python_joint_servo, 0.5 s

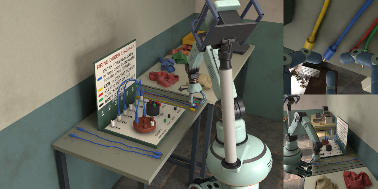R joints 48 28 108 1 49 51, 238 -337 26, -23 7 -97, -16 -99 -3, 36, tips 0 -26 133, 22 13 133, -22 13 133. Torso joints 193. Base. Camera -289 1432 1048, 41 -78 -47, -88 -47 0
arm.servo_j([0.833, 0.489, 1.878, 0.013, 0.856, 0.884])
arm.gripper.move(0.036)
arm.move_thumb(0.000, -0.026, 0.133)
arm.move_index(0.022, 0.013, 0.133)
arm.move_middle(-0.022, 0.013, 0.133)
torso.move(0.193)
base.move(0.000, 0.000, 0.000)

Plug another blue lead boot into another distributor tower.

arm.servo_j([0.818, 0.533, 1.866, 0.015, 0.823, 0.897])
arm.move_middle(-0.023, 0.013, 0.132)
